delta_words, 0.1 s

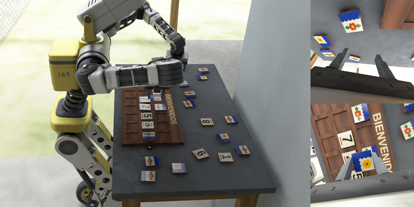R 34 829 1327, -2 94 35, 100 0 5, 50. L 148 838 1629, 7 89 45, -99 0 14, 70. Base. Camera 1740, 2 55 84, 100 -4 0

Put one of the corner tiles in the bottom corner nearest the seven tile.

R left 34 away 55 tipaway 0 close 9 L right 12 away 40 cw 2 B500500500
